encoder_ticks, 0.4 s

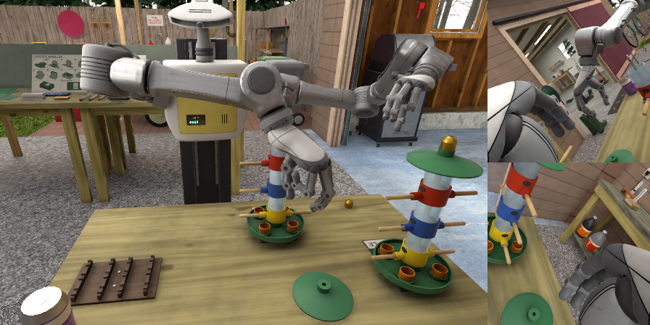R joints 101 27 -84 85 77 -55 49, 712 139 213, -1 0 -100, 79 61 -1, 39, tips 14 23 134, 26 78 136, 7 79 135, -10 43 71. L joints 15 78 22 106 122 -69 -29, 552 434 312, 30 -40 -87, -51 70 -50, 66, tips 12 -10 134, 25 -92 136, 7 -92 135, -11 -44 72. Torso joints 573. Base. Camera 1180 -81 513, -89 18 -41, 20 98 1
3198,2357,1092,3010,2928,1424,2603,39,14,23,134,26,78,136,7,79,135,-10,43,71,2214,2936,2298,3257,3440,1266,1717,66,12,-10,134,25,-92,136,7,-92,135,-11,-44,72,573,0,0,2048

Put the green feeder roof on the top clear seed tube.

3114,2255,1105,2822,2983,1507,2339,40,14,23,134,26,78,136,7,79,135,-11,44,71,2215,2936,2298,3257,3441,1266,1717,66,12,-10,134,25,-92,136,7,-92,135,-11,-44,71,573,0,0,2048
